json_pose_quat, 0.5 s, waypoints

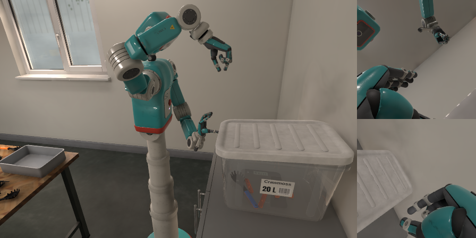R 329 -249 542, 9 2 -100, 96 26 9, 1, tips 10 23 82, 10 39 83, 4 29 49, -6 26 44, -14 26 39. L 289 -91 289, 87 -31 39, 42 2 -91, 63, tips 10 8 81, 13 -69 82, 3 -69 83, -8 -70 80, -18 -68 68. Camera 378 -898 681, -25 88 -41, 97 25 -5
{"right": {"position": [0.329, -0.249, 0.542], "rotation": [0.030, 0.609, 0.792, 0.034], "gripper": 0.001, "thumb": [0.010, 0.023, 0.082], "index": [0.010, 0.039, 0.083], "middle": [0.004, 0.029, 0.049], "ring": [-0.006, 0.026, 0.044], "little": [-0.014, 0.026, 0.039]}, "left": {"position": [0.289, -0.091, 0.289], "rotation": [0.534, -0.281, 0.475, -0.641], "gripper": 0.063, "thumb": [0.010, 0.008, 0.081], "index": [0.013, -0.069, 0.082], "middle": [0.003, -0.069, 0.083], "ring": [-0.008, -0.070, 0.080], "little": [-0.018, -0.068, 0.068]}}

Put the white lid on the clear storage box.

{"right": {"position": [0.330, -0.249, 0.542], "thumb": [0.010, 0.022, 0.082], "index": [0.011, 0.039, 0.083], "ring": [-0.006, 0.026, 0.043]}, "left": {"position": [0.295, -0.092, 0.296], "rotation": [0.534, -0.279, 0.479, -0.638], "thumb": [0.010, 0.008, 0.082], "index": [0.013, -0.070, 0.082], "ring": [-0.008, -0.069, 0.080], "little": [-0.018, -0.069, 0.068]}}
